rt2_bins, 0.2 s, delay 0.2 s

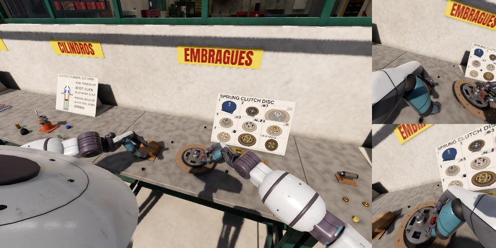R 743 -120 70, 8 78 -62, 99 -11 0, 22, tips 21 29 153, 23 88 155, 9 55 81. L 668 181 121, 17 -69 -71, -97 -25 0, 26, tips 21 -26 153, 22 -91 155, 9 -55 93. Base. Camera 113 -175 704, 80 20 -57, 23 -97 -2

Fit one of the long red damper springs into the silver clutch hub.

0 127 127 143 128 128 126 195 127 125 128 128 129 127 128 127 134 128 128 128 128 128 128 197 128 128 128 128 128 128 128 128 128 128 128 128
